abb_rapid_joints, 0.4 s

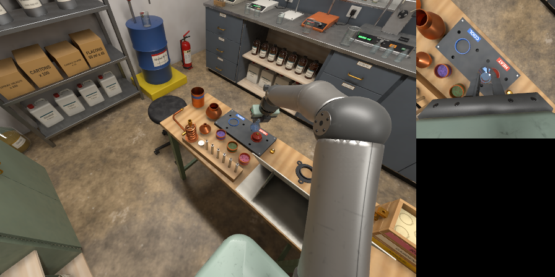R joints -34 47 8 81 -4 33 -8, 560 449 150, 22 26 -94, 77 -64 0, 23. Torso joints 542. Base. Head 46 53. Camera -16 203 765, 42 43 -80, 71 -70 0
MoveAbsJ [-34.5,46.7,8.1,80.5,-3.7,33.4,-8.2], vmax, fine, tool0;
g_MoveTo 22.8;
Set_torso [541.9];
Set_base [0.0,0.0,0.0];
Set_head [45.6,52.8];

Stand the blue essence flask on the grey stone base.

MoveAbsJ [-42.5,58.1,5.9,60.3,-4.7,41.6,-2.3], vmax, fine, tool0;
g_MoveTo 13.2;
Set_base [0.0,-0.2,0.0];
